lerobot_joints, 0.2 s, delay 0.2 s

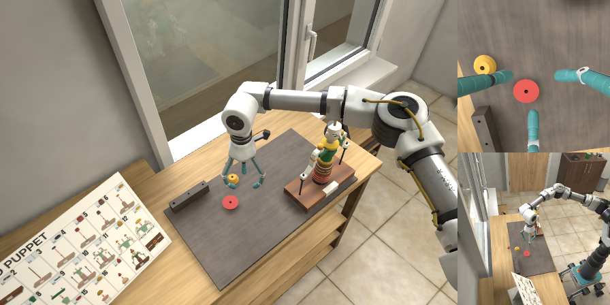R joints 107 38 -110 68 -76 83 72, 656 -224 133, -1 0 -100, -72 70 1, 61, tips 0 -37 200, 32 18 199, -32 18 199. Torso joints 312. Base. Camera 232 157 950, 51 -40 -76, -68 -73 -7
{"j1.pos": 107.0, "j2.pos": 37.6, "j3.pos": -110.4, "j4.pos": 67.6, "j5.pos": -75.6, "j6.pos": 83.4, "j7.pos": 71.5, "grip.pos": 35, "thumb_x.pos": 0.0, "thumb_y.pos": -37.0, "thumb_z.pos": 199.7, "index_x.pos": 31.9, "index_y.pos": 18.3, "index_z.pos": 199.3, "middle_x.pos": -31.9, "middle_y.pos": 18.0, "middle_z.pos": 199.2, "t1.pos": 312.3, "forward.pos": 0.0, "left.pos": 0.0, "turn_left.pos": 0.0}

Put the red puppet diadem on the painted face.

{"j1.pos": 100.4, "j2.pos": 30.3, "j3.pos": -110.7, "j4.pos": 60.5, "j5.pos": -76.4, "j6.pos": 78.0, "j7.pos": 77.5, "grip.pos": 35, "thumb_x.pos": 0.0, "thumb_y.pos": -36.2, "thumb_z.pos": 198.8, "index_x.pos": 31.7, "index_y.pos": 18.2, "index_z.pos": 199.3, "middle_x.pos": -32.2, "middle_y.pos": 18.1, "middle_z.pos": 199.2, "t1.pos": 312.3, "forward.pos": 0.0, "left.pos": -0.1, "turn_left.pos": 0.0}
